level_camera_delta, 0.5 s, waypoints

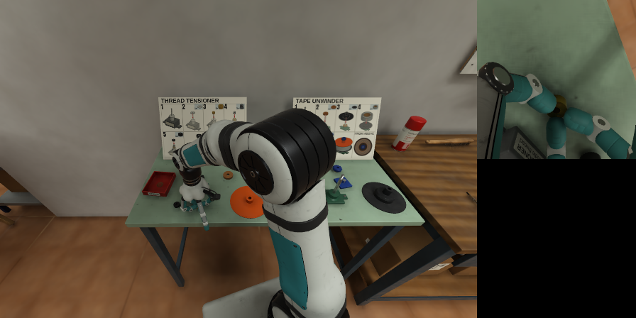R -157 638 445, 0 100 0, -99 0 -12, 13, tips 0 -15 132, 101 -33 138, 9 12 132, -9 12 132, -102 -33 138. Base. Head -17 41. Camera 645, 0 66 75, 100 0 0

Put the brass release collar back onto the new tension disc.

R490440520500500500497t500501499i500500500m499499499r501498499l501500501
